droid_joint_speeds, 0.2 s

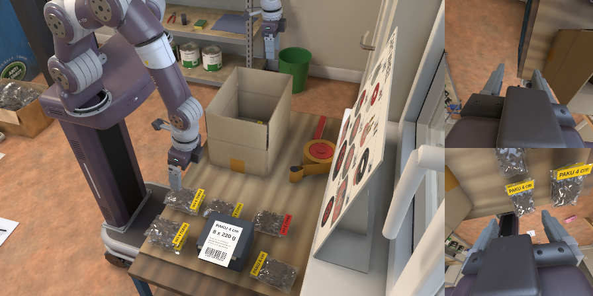R joints 8 22 34 104 1 30 -7, 358 -230 156, -16 3 -99, -4 -100 -2, 92. L joints 22 18 32 88 3 38 -24, 445 339 232, 7 0 -100, 0 -100 0, 60. Torso joints 746. Base. Camera 743 -815 896, -30 66 -69, 93 36 -6

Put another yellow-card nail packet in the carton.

[0.10, 0.23, 0.08, -0.10, -0.08, -0.07, -0.03, 0.02, 0.01, -0.01, 0.00, 0.01, 0.01, -0.01, -0.01, 0.37, 0.000, 0.000, 0.000, 0.00]
